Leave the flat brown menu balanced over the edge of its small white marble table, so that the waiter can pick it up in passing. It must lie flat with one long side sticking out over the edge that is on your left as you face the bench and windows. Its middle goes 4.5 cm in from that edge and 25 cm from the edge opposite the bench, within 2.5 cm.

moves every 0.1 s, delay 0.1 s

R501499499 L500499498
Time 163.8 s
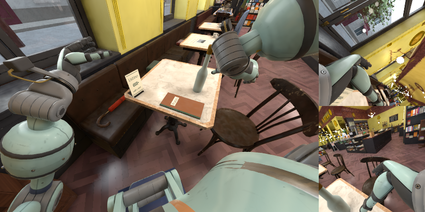C547 R568551342512568573599500484096t515488623i521606624m504606625r487607622e604480287 L452528339569486571572508431096t515512623i521394624m504394625r487393622e411605250

R501499498500501501500t500503501i500497501m500496500r500496500
R502499499499502502500t500505501i500495501m500495500r500495500 L501499499
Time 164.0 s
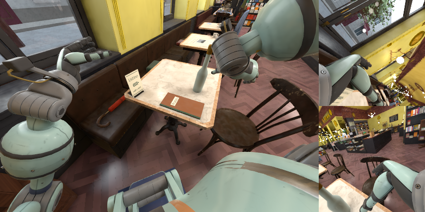C547 R569551342512568573599500484096t515488623i521606624m504606625r487607622e604480287 L452528339569486571572507431096t515512623i521394624m504394625r487393622e411605250

R503499499497505505500m500495500r500495500
R504499500496508508500t500504500i500495500m500495500r500495500
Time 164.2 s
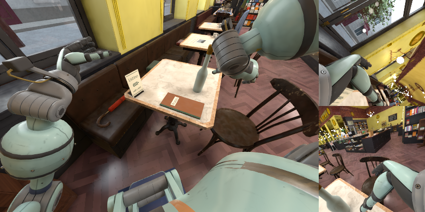C547 R569551343512569572598502482095t515492624i521601625m504602625r488602622e604480286 L452528339569486571572507431096t515512623i521394624m504394625r487393622e411605250

R505499500495511511500t500505500i500496500m500495500r500495500
R506499500494513513500t500507501m500498500
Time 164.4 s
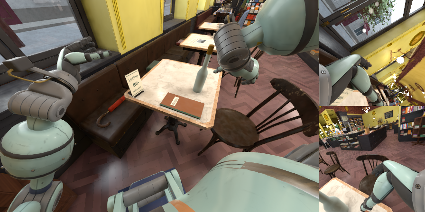C547 R569551343512572569597508475090t515494624i521598625m504599625r488599622e606481286 L452528339569486571572507431096t515512623i521394624m504394625r487393622e411605250

R507500501492516515500t500517502i500491501m500495500
R508500502491517517500t500504500i500498500m500499500
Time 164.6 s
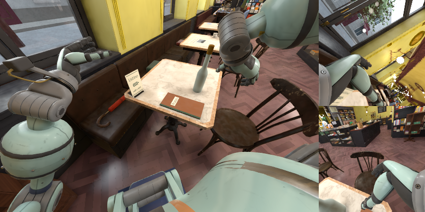C547 R571551343511576564592516465083t515499625i521596625m504598625r488597622e609483285 L452528339569486571572507431096t515512623i521394624m504394625r487393622e411605250

R508502502491518517500t500496499i500501500
R508503501491518517500
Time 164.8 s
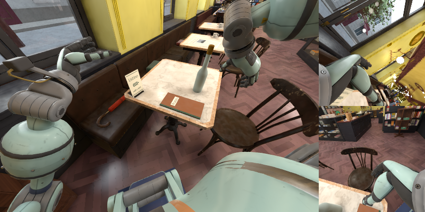C547 R572552343508582557585524453074t515505625i521593626m504596625r488597622e612486285 L452528339569486571572507431096t515512623i521394624m504394625r487393622e411605250

R508504501491518518500
R508505501492518518500
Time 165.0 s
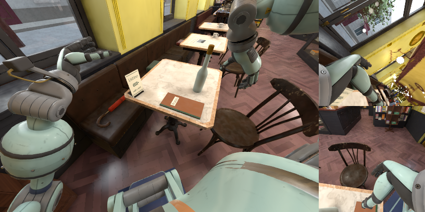C547 R573553343505586550574531440082t515499624i521596626m504596625r488597622e614489285 L452528339569486571572507431096t515512623i521394624m504394625r487393622e411605250

R508507502491518518500t500499500
R508508502491518518500
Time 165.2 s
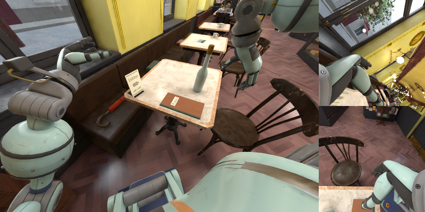C547 R574555344500589545561536429083t515498624i521596626m504596625r488597622e617493285 L452528339569486571572507431096t515512623i521394624m504394625r487393622e411605250

R507510502491519518500
R507512501491519517500
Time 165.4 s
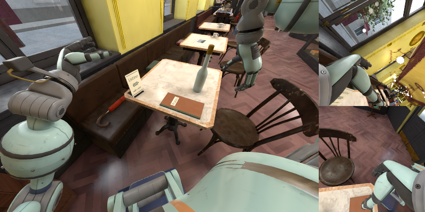C547 R576557344493592539546538420084t515497624i521596626m504596625r488597622e620498285 L452528339569486571572507431096t515512623i521394624m504394625r487393622e411605250

R507513501491518517500
R507514501491518518500
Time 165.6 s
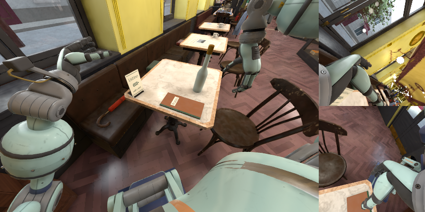C547 R576560345486593534530537412084t515497624i521596626m504596625r488597622e623503285 L452528339569486571572507431096t515512623i521394624m504394625r487393622e411605250

R506517501491518518500e505524509
R506519501491518518500
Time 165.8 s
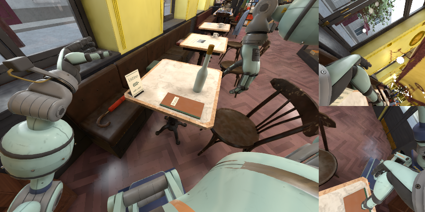C547 R577563345478593530513533407084t515497624i521596626m504596625r488597622e625509285 L452528339569486571572507431096t515512623i521394624m504394625r487393622e411605250

R505522500491518517500
R505524500491518517500
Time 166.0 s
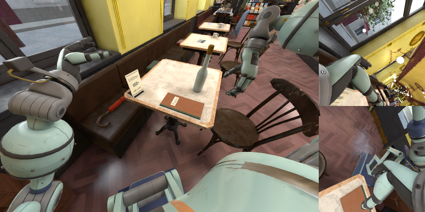C547 R577567346470591527497528404084t515497624i521596626m504596625r488597622e628517285 L452528339569486571572507431096t515512623i521394624m504394625r487393622e411605250

R503528500491518517500e503525503
R502532500491518517500e502526503
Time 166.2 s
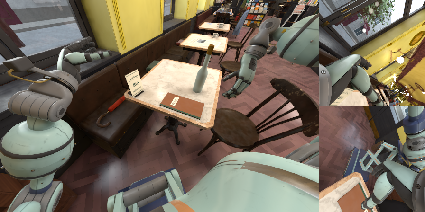C547 R577573347462589526481520404084t515497624i521596626m504596625r488597622e630525284 L452528339569486571572507431096t515512623i521394624m504394625r487393622e411605250

R500537500491516517500
R498541500492515515500
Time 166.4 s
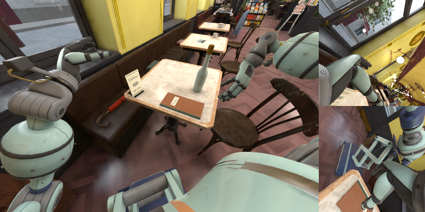C547 R577580348454585525467510406084t515497624i521596626m504596625r488597622e632534284 L452528339569486571572507431096t515512623i521394624m504394625r487393622e410605250

R495543501494513512500
R494543502496509508500
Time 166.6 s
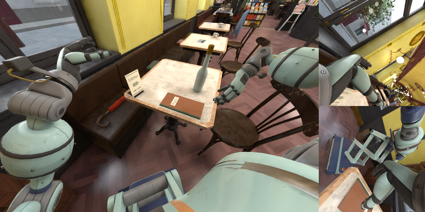C547 R576589349448582525457500410084t515497624i521596626m504596625r488597622e632538283 L452528339569486571572507431096t515512623i521394624m504394625r487393622e410605250

R493539502499505505500
R492533501500502502500
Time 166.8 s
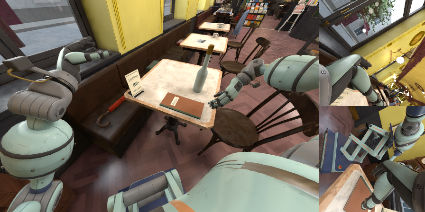C547 R574599351445579526452496412084t515497624i521596626m504596625r488597622e631534285 L452528339569486571572508431096t515512623i521394624m504394625r487393622e410605250

R493524500
R495515500
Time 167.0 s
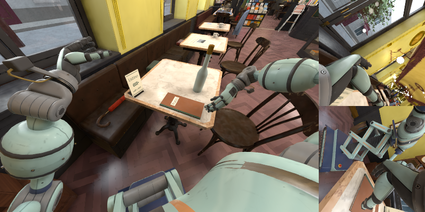C547 R572606352444579526451495413084t515497624i521596626m504596625r488597622e628530290 L452528339569486571572507431096t515512623i521394624m504394625r487393622e411605250

R498507499
hold
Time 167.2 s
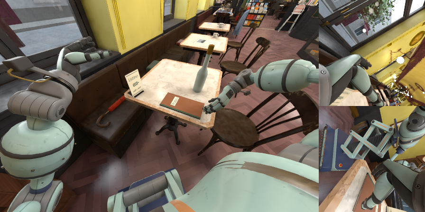C547 R571609352444579527451495413084t515497624i521596626m504596625r488597622e626529293 L452528339569486571572507431096t515512623i521394624m504394625r487393622e411605250

hold
hold
hold
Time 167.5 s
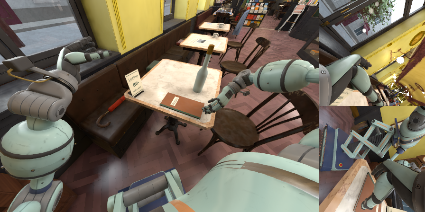C547 R571609353444579527451495413084t515497624i521596626m504596625r488597622e625529294 L452528339569486571572507431096t515512623i521394624m504394625r487393622e411605250

hold
R502496496
R503495495
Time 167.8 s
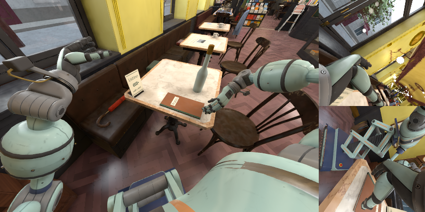C547 R571609352444579527451495413084t515497624i521596626m504596625r488597622e625529294 L452528339569486571572507431096t515512623i521394624m504394625r487393622e411605250

hold
hold
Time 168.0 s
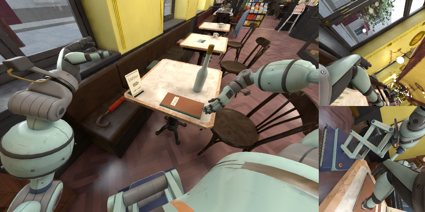C547 R571608352444579527451495413084t515497624i521596626m504596625r488597622e626529293 L452528339569486571572507431096t515512623i521394624m504394625r487393622e411605250

hold
R501503497
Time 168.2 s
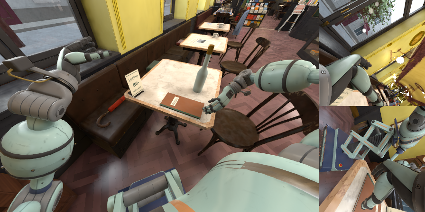C547 R571608352444579527451495413084t515497624i521596626m504596625r488597622e626529293 L452528339569486571572507431096t515512623i521394624m504394625r487393622e411605250

R500508496
R500511495
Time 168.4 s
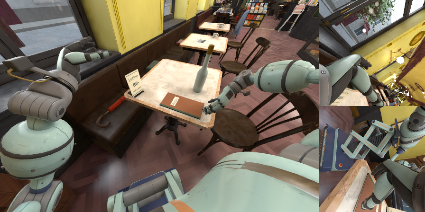C547 R571610352444579527451495413084t515497624i521596626m504596625r488597622e626529294 L452528339569486571572507431096t515512623i521394624m504394625r487393622e411605250

R500512495
R500513496501500499500
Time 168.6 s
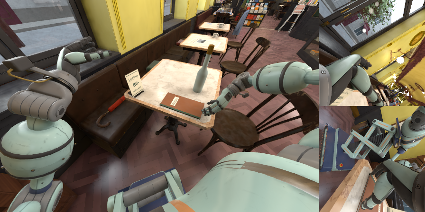C547 R570613351444579527451495413084t515497624i521596626m504596625r488597622e625529295 L452528339569486571572507431096t515512623i521394624m504394625r487393622e411605250

R500512497
R500509497
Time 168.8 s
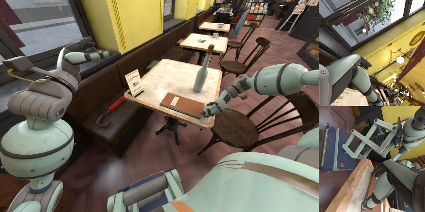C547 R570616351445579527451496413084t515497624i521596626m504596625r488597622e624530296 L452528339569486571572507431096t515512623i521394624m504394625r487393622e411605250

R501506498
R501504498i501500500e487498517
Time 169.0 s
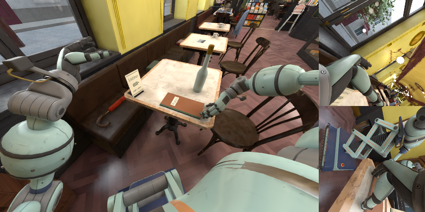C547 R570617351445579527452496413084t514497624i520596626m504596625r488597622e623530297 L452528339569486571572507431096t515512623i521394624m504394625r487393622e411605250

Re488497515
Rt502500500i503500500
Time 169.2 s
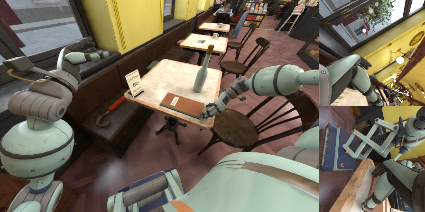C547 R570618351444579527452496413084t513497624i519596625m504596625r488597622e623530298 L452528339569486571572508431096t515512623i521394624m504394625r487393622e411605251

Rt503501500
hold
R496501500t504501501i504500500
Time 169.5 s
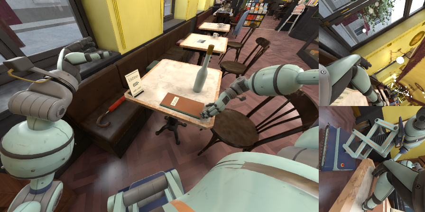C547 R570618351444579527452496413085t513497624i519596625m504596625r488597622e623529298 L452528339569486571572507431096t515512623i521394624m504394625r487393622e411605250

R490499503
R483500507501501501500e479494524
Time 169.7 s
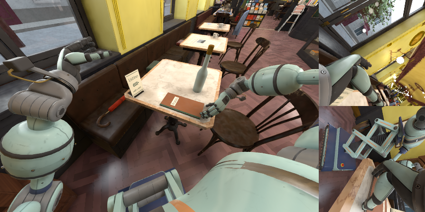C547 R569617352444579527452496413085t514496624i520597625m504596625r488597622e622529299 L452528339569486571572508431096t515512623i521394624m504394625r487393622e411605250

R478501510502501503500e473492529
R478501510502500503500i501498501e472494529
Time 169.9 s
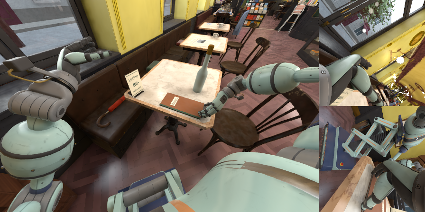C547 R566617353444578527451495413087t515496624i522598625m504596625r488597622e620528301 L452528339569486571572508431096t515512623i521394624m504394625r487393622e410605250

R481501509502500503500t502503500i500497501e474496525
R486501506
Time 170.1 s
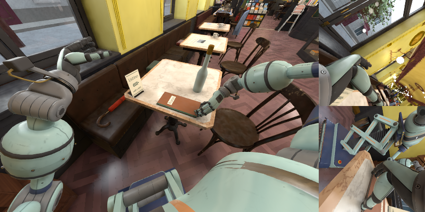C547 R561617356442576528452495413087t515496624i522599625m504596625r488597622e616526305 L452528339569486571572507431096t515512623i521394624m504394625r487393622e411605250

R491501504501501501500i500496501
hold
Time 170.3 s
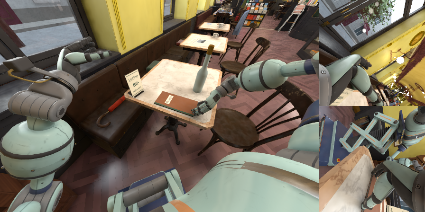C547 R558617357440575529452495413086t515497624i522598625m504596625r488597622e614525308 L452528339569486571572507431096t515512623i521394624m504394625r487393622e411605250

R499501500501500500500i500496501
hold
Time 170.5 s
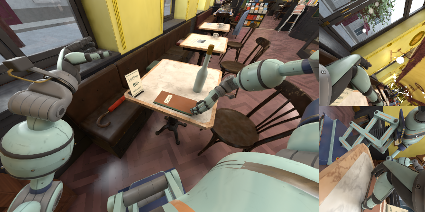C547 R557617358440575529451495413084t515498624i522597625m504596625r488597622e613525308 L452528339569486571572508431096t515512623i521394624m504394625r487393622e411605250

hold
Rt502501501i500496500
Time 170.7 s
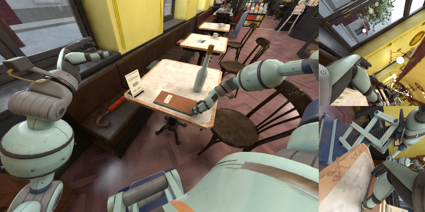C547 R557617358440574529452496413084t515498624i521597626m504596625r488597622e613525309 L452528339569486571572508431096t515512623i521394624m504394625r487393622e411605250

R503499498t502498501i500499501m500503500r500503500
R507496496t502494500i500504500m500507500r500507500
R506488499499503497500t502489498i501506500m500509500r500507500
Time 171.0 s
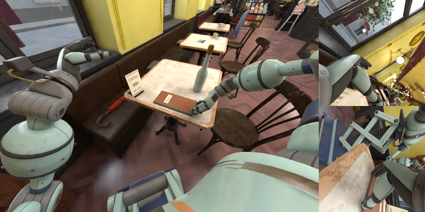C547 R557617358440574530452496413084t515498625i521596626m504597625r488597622e613525308 L452528339569486571572507431096t515512623i521394624m504394625r487393622e411605250

R498479506497509493500t500491497i500508498r500507500
R492476512496514489500t498496499
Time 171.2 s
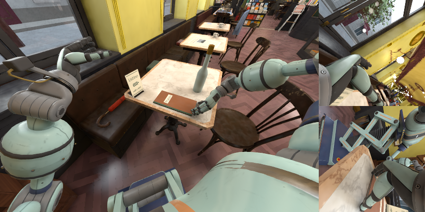C547 R558616357442575530450496413095t517492624i521601626m504603625r488603622e614524306 L452528339569486571572507431096t515512623i521394624m504394625r487393622e411605250

R491481514496518486500
R493488515496520486500
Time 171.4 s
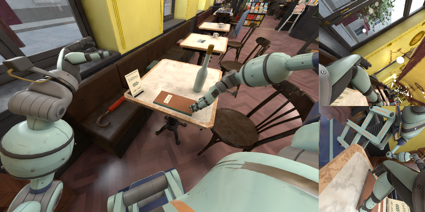C547 R557611361451580533442497419096t517487623i521603625m504606625r487607622e613519306 L452528339569486571572508431096t515512623i521394624m504394625r487393622e410605250

R494492515497521487500
R494494515497522489500
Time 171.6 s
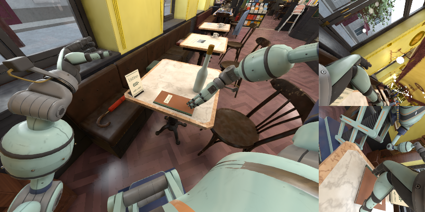C547 R555609365468587537428503431096t515487623i521603625m504606625r487607622e609510307 L452528339569486571572507431096t515512623i521394624m504394625r487393622e411605250

R493495515498523490500
R492496516499524491500
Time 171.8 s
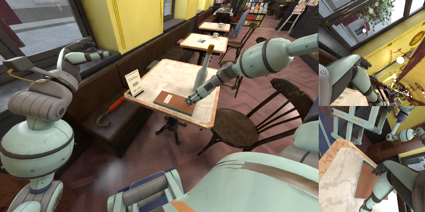C547 R555608368478589539421506440096t515488623i521603625m504606625r487607622e606508308 L452528339569486571572507431096t515512623i521394624m504394625r487393622e411605250

R491496516500524493500
R491496516501524495500
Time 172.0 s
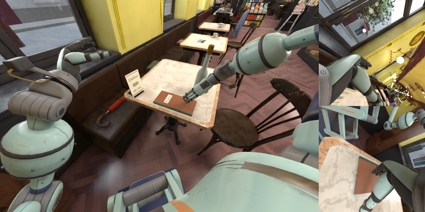C547 R553608372491591541412512454096t515488623i521603625m504606625r487607622e602504310 L452528339569486571572507431096t515512623i521394624m504394625r487393622e411605250

R490497516503524497500
R489497516504525498500
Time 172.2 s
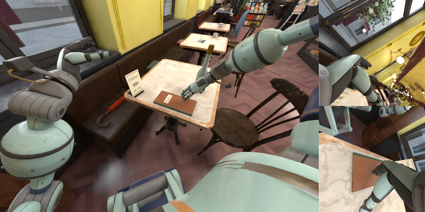C547 R552607375502591541406515470096t515488623i521603625m504606625r487607622e597500311 L452528339569486571572507431096t515512623i521394624m504394625r487393622e411605250

R489498515504524500500
R487498515505524502500
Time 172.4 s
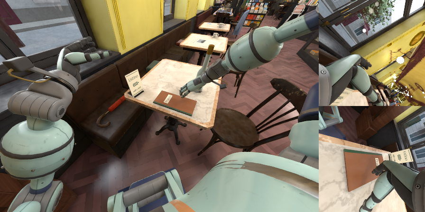C547 R550607379511590542402517488096t515488623i521603625m504606625r487607622e594498312 L452528339569486571572507431096t515512623i521394624m504394625r487393622e411605250

R487500515505524504500
R485502515506523506500
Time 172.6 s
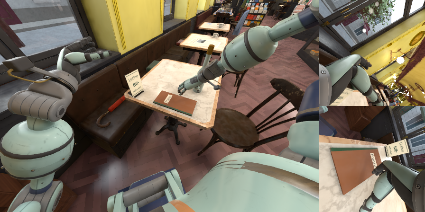C547 R547607383517589542402516506096t515488623i521603625m504606625r487607622e591498313 L452528339569486571572507431096t515512623i521394624m504394625r487393622e411605250

R484504514507522508500
R484508512507519508500
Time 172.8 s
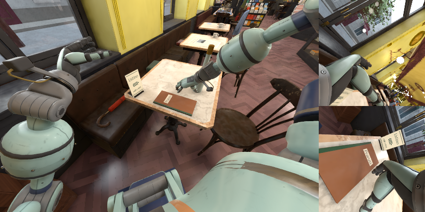C547 R544607386521588542404512524096t515488623i521603625m504606625r487607622e590500315 L452528339569486571572507431096t515512623i521394624m504394625r487393622e411605250

R486513511507516508500
R490516508506511506500
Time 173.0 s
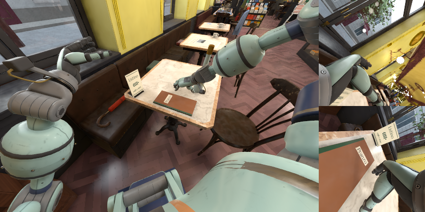C547 R540609389522587543408505538096t515488623i521603625m504606625r487607622e593505317 L452528339569486571572507431096t515512623i521394624m504394625r487393622e411605250

R495516504503506504500
R497514501502502502500
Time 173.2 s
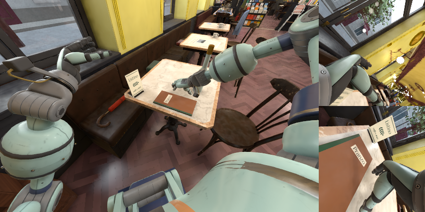C547 R538613392523586545412498547096t515488623i521603625m504606625r487607622e596515319 L452528339569486571572507431096t515512623i521394624m504394625r487393622e411605250

R499511499
R500509498
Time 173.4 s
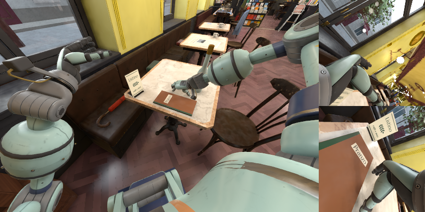C547 R537616392522586545413497548096t515488623i521603625m504606625r487607622e596517319 L452528339569486571572507431096t515512623i521394624m504394625r487393622e411605250

R501507498e486506509
R501505498e484502509
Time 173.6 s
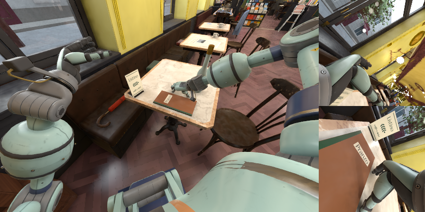C547 R537618392522586546412497548096t515488623i521603625m504606625r487607622e596519320 L452528339569486571572507431096t515512623i521394624m504394625r487393622e411605250

Ri501503499
Ri502504499
